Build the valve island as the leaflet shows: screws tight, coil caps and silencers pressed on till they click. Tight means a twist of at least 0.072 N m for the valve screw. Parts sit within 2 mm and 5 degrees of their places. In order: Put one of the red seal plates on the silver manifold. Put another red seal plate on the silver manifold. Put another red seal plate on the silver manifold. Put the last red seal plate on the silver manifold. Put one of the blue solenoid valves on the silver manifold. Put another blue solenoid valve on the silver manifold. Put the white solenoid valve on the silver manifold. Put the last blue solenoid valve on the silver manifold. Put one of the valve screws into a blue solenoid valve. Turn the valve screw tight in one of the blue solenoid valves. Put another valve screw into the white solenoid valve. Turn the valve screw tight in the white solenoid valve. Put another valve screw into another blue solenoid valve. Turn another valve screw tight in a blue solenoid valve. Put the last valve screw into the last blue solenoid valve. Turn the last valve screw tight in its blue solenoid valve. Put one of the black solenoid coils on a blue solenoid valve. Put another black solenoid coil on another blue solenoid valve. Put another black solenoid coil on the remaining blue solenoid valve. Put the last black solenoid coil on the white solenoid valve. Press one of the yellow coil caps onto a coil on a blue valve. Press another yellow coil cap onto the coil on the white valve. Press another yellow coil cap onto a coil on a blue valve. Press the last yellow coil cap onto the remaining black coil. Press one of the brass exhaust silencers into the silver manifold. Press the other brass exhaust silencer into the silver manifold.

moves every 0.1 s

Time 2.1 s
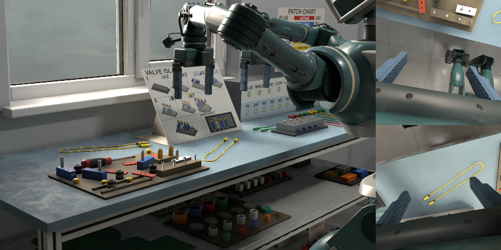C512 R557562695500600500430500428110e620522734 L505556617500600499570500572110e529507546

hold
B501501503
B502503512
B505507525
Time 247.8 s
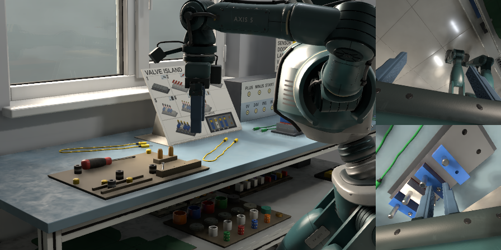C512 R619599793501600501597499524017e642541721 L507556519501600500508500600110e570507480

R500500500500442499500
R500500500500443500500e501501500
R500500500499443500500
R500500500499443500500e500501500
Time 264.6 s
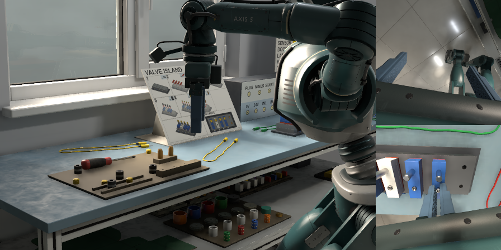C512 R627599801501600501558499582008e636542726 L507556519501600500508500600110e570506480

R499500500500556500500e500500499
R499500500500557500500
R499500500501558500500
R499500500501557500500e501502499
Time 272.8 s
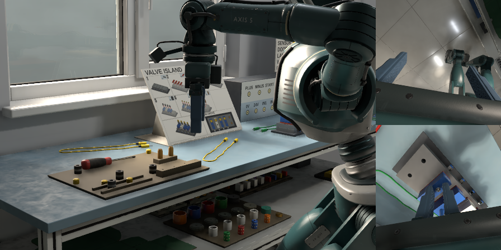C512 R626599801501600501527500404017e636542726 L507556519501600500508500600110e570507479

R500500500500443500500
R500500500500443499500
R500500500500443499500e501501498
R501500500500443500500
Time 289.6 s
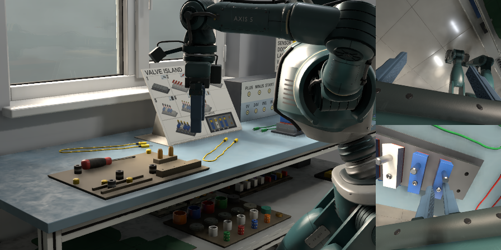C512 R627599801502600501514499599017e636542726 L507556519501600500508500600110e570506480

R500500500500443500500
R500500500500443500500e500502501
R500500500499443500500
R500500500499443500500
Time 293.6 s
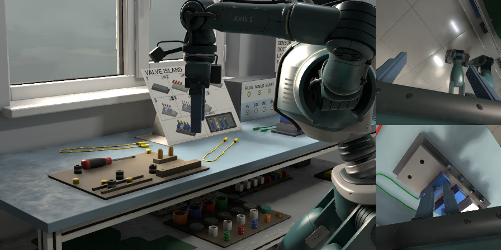C512 R626599801501600501531500405017e636542726 L507556519501600500508500600110e570506479

R501500500500445500500
R500500500500446500500e500500501
R500500501500447500500
R500500500500446499500
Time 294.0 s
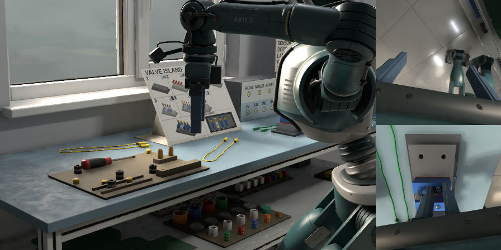C512 R627599801501600501591499458017e636542726 L506557519501600500508500600110e570507480

R500500500500446499500e500502500
R500500500500447500500
R500500500499446500500
R501500500499446500500
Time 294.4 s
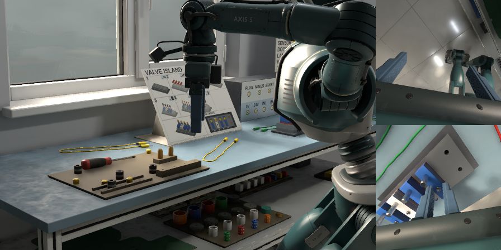C512 R627599801502600501596498529017e636542726 L507556519501600500508500600110e570507480

R500500500500446500500e501502499
R500500500500446500500
R500500500500446500500
R500500500500446500500
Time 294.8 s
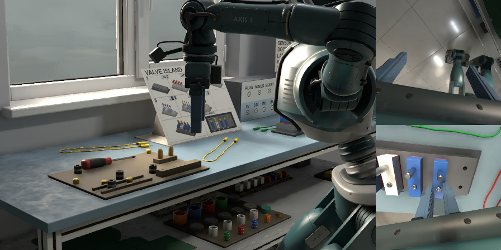C512 R627599801501600501543498590017e636542726 L507556519501600500508500600110e570507480

R500500500499448500500e499502499
R500500500499462500500
R499500500500475500500
R500500500500481500500
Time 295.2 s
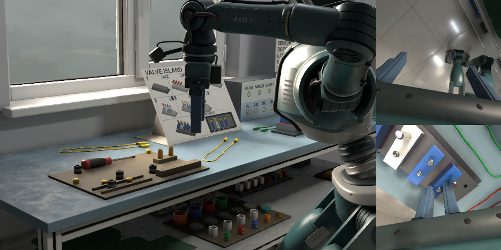C512 R626599801501600501475499597017e636542726 L506556519501600500508500600110e570507480

R501500500500482500500
R500500500500483500500
R500500500500480500500
R500500500500467499500
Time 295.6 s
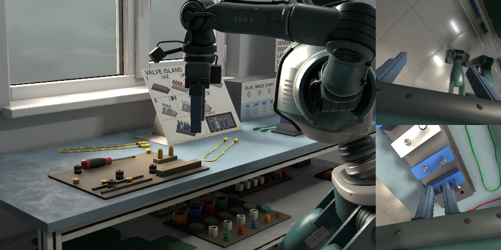C512 R627599801501600501452500588017e636542726 L506556519501600500508500600110e570507480

R500500500500462499483
R500500500500495500500e499504501
R500500500500535501500
R500500500500553500500
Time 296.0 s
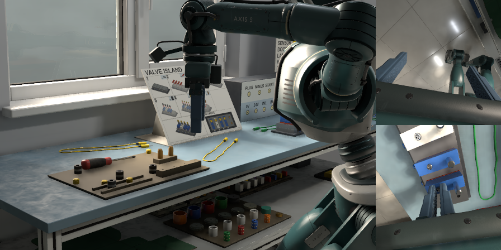C512 R627599801501600501444500583008e636542726 L507556519501600500508500600110e570507480

R500500500500557500500
R500500500501558500500e501503499
R500500500501557500500
R500500500501557501500
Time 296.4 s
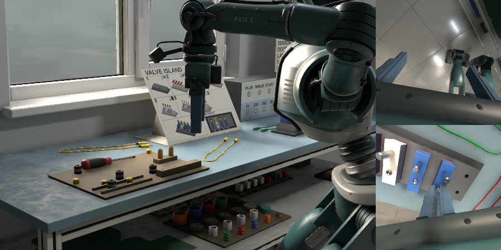C512 R627599801502600501517499599007e636542726 L507556519501600500508500600110e570507480

R500500500500557500500
R500500500500557500500
R500500499500557500500e500502500
R500500499501556500500
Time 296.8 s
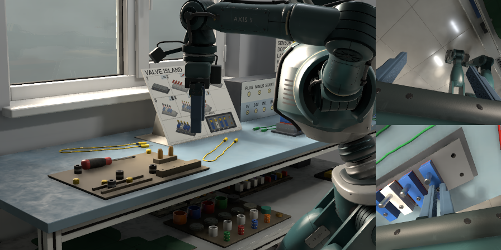C512 R627599801502600501591498541007e636542726 L507556519501600500508500600110e570507480

R500500499501556500500
R500500499500557501500e500501500
R500500499500554501500
R500500499500541500500
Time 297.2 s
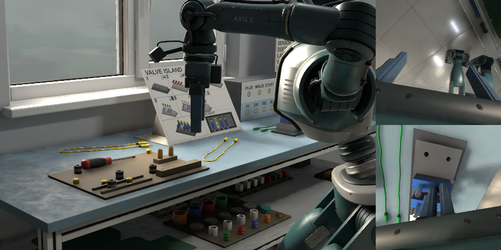C512 R627599801501600501591499458007e636542726 L506556519501600500508500600110e570507480

R500500499500527500500
R500500499500520500500
R500500499500519500500
R500500500500496500500
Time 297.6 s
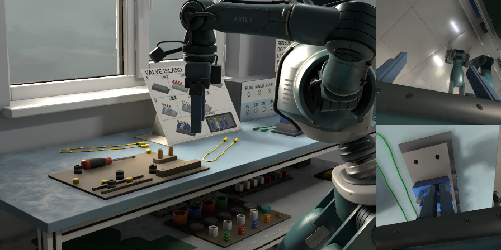C512 R627599801502600502570500429007e636541726 L507556519501600500508500600110e570507480

hold
hold
hold
hold
R500500500500511500500
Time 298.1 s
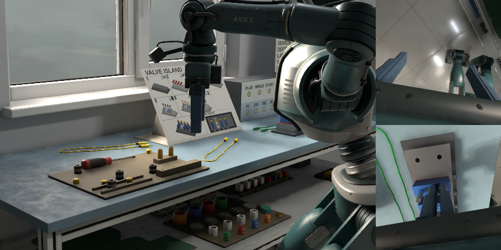C512 R627599801502600502578500437007e636541726 L507556519501600500508500600110e570507480

R500500500500522500500
R500500500500526500500
R500500500500525500500e499502500
R500500500500515500500
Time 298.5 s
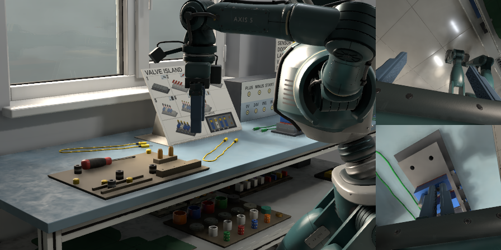C512 R627599801502600501551500414008e636541726 L507557519501600500508500600110e570507480

hold
hold
hold
R500500500500501500511
hold
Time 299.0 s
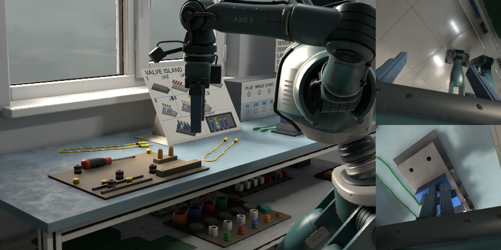C512 R627599801502600501547500412011e636541726 L506556519501600500508500600110e570507480

hold
hold
R500497500
R500485500500498500500
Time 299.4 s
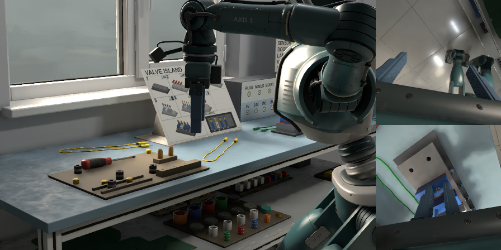C512 R627599801502600501547500411019e636541726 L507556519501600500508500600110e570507480

R497472496500496501500
R484472483500493500500
R470477469500489500503e523492481
R461485460500487500500e523496480
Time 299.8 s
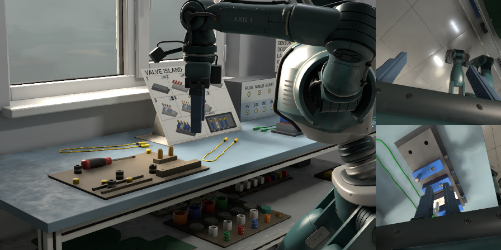C512 R620588794502600502556500417022e642536721 L507556519501600500508500600110e570507480

R457493455499486500500e519500482
R454497452499486501500
R454499452499486501500
R454501452498486500500e504502496
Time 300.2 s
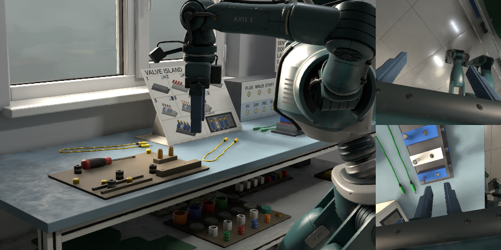C512 R603585776502600502570501429022e649535715 L507556519501600500508500600110e570506479

R454501452498486500503e499502501
R454500453499486501500e495502505
R453500452499485501500e490502510
R453500452499485501500e486500514
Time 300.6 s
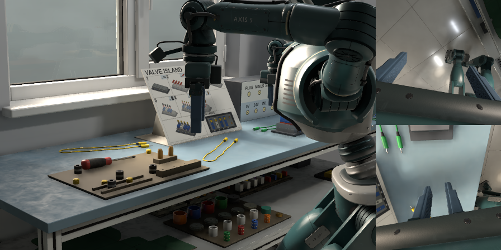C512 R581585752501600502586500448025e647536717 L507556519501600500508500600110e570507480

R453500452499486500503e481501519
R453500452499486500500e472502524
R454500452499486501500e468502525
R454500452499486501500e460502527
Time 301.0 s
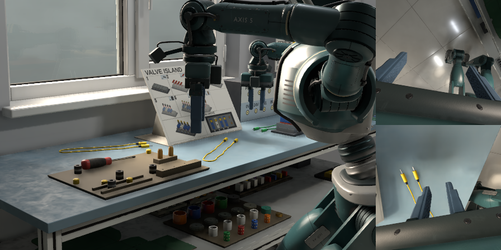C512 R561586730501600502595499468028e636536726 L506557519501600500508500600110e570507480

R454500452499485500503e450502529
R454500451499485500500e440504527
R455500451499486501500e435508523
R456500450499486500500
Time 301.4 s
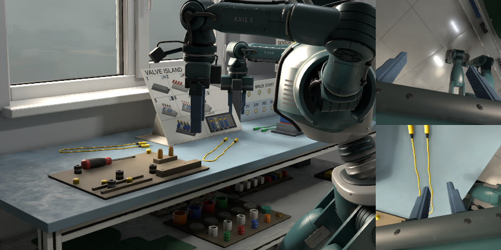C512 R541586708501600501599499490031e610538738 L507556519501600500508500600110e570507480

R456499451500486500503
R456500451500486500500
R457500451499486501500
R457500450499486501500
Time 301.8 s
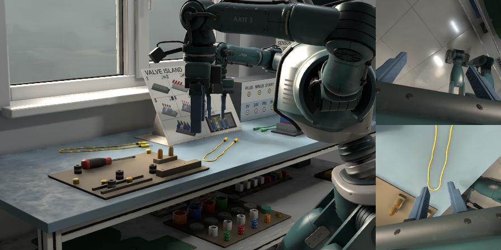C512 R525586689501600501600499509034e575542738 L506556519501600500508500600110e570507480

R457500450500486501500
R457500451500485501500
R457500450499485501500e442500466
R457500451499486501500
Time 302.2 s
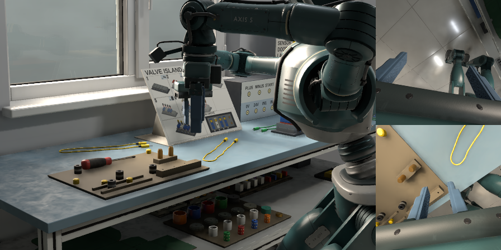C512 R504586664500600500594500533034e546543725 L506556519501600500508500600110e570507480

R457500452500486501500
R457502451500486501500
R457505452500486501500
R463517459500486501500
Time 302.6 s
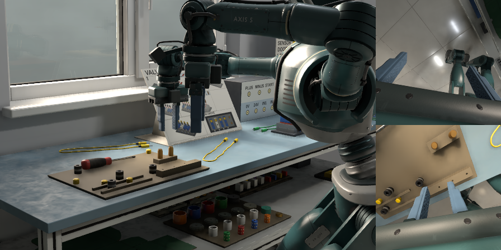C512 R485587641501600500585499553034e526543703 L506556519501600500508500600110e570507480

R470531467499487501500
R481536481499492501500
R492534494
R498523501500499501500
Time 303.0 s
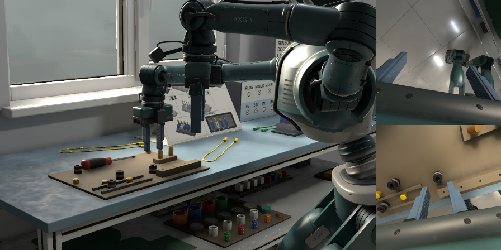C512 R477599631501600500578500563034e521549692 L506556519501600500508500600110e570507480

hold
R500501501500500501500
hold
hold
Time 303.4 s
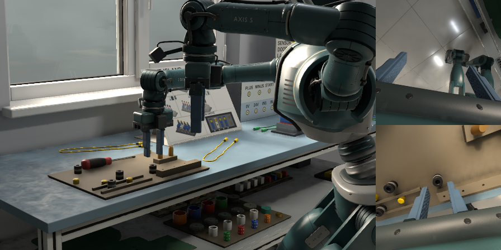C512 R477603632499600500577501563034e521550693 L507556519501600500508500600110e570507480

R499506500
R499514500
R499519500500499500500
R500520500
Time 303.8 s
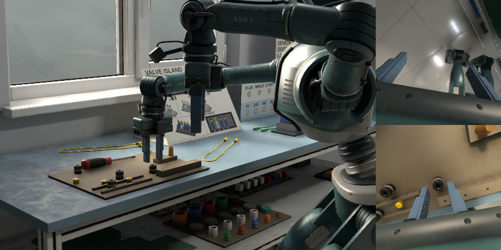C512 R477608632500600500577501564034e521553692 L507556519501600500508500600110e570507480

R500517500
R500512500
R500506500
hold
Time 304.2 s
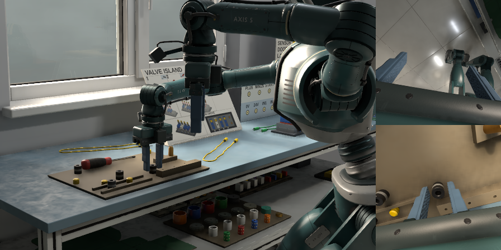C512 R477614631500600500577501564034e522555692 L507556519501600500508500600110e570507480

hold
R500500500500500500466
hold
hold
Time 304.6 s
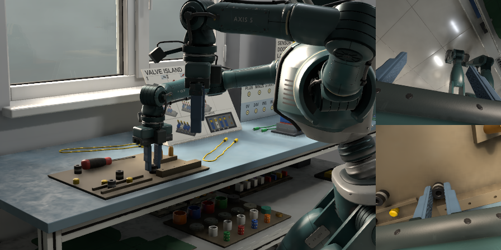C512 R477614632499600500577501564022e522555692 L507556519501600500508500600110e570507480

hold
hold
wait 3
R500485499
R500469499
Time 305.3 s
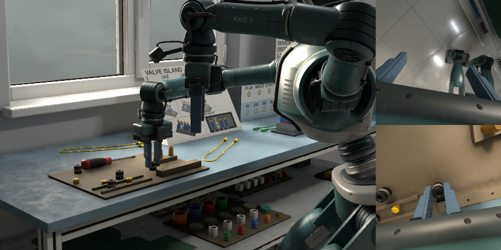C512 R477609631499600500577501564021e522554692 L506556519501600500508500600110e570507480

R500453500
R502445502
R510448512
R521458525
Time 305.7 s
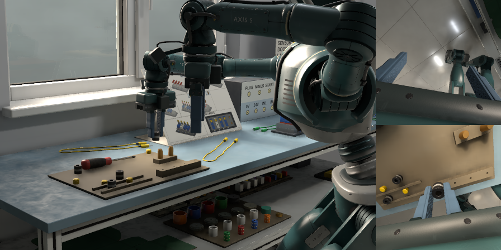C512 R480587635499600500577501564021e522544695 L506557519501600500508500600110e570507480

R531474537
R537489544
R540496548
R541500549
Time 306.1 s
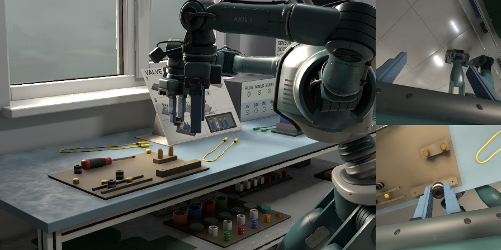C512 R496582655498600500577501564021e534542714 L506556519501600500508500600110e570507480

R542501549e549498544
R542501549
R541501548
R541501549
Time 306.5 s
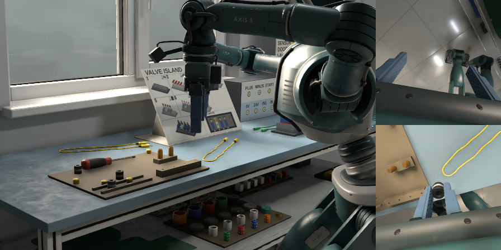C512 R512582674498600500577501564021e558542732 L506556519501600500508500600110e570507480

R541501549
R542501549500500499500
R541501549
R541501550
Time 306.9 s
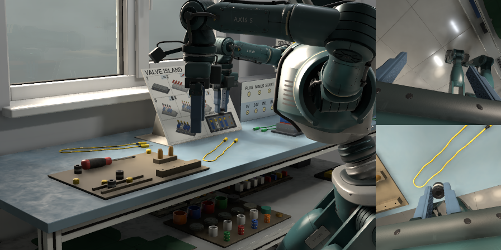C512 R532582699499600500577500564021e589540740 L506556519501600500508500600110e570507480

R541500549500500499500
R541500548
R542500548
R541501548e556497478
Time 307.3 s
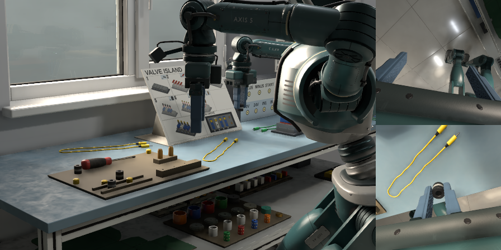C512 R550582720500600500577500564021e620537735 L507556519501600500508500600110e570507480

R541501549500500500500e546502477
R541500549
R541500548
R540501548
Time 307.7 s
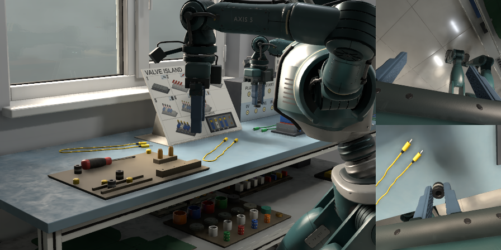C512 R567582742500600500577500564021e638537724 L507557519501600500508500600110e570506479

R541501549e518501485
R541500549e514503488
R541500549e509502492
R540500548e503498497
